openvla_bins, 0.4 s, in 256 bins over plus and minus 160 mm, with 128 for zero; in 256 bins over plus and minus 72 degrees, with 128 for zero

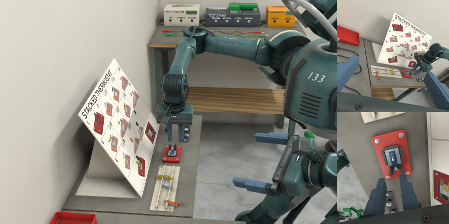R 23 84 1359, 3 80 60, -99 -4 10, 23. L 171 98 859, -77 -5 63, 48 -71 53, 110. Base. Camera 754, -2 -89 -46

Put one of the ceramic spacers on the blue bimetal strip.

138 118 147 99 127 131 60 128 128 128 128 128 128 255 128 128 128
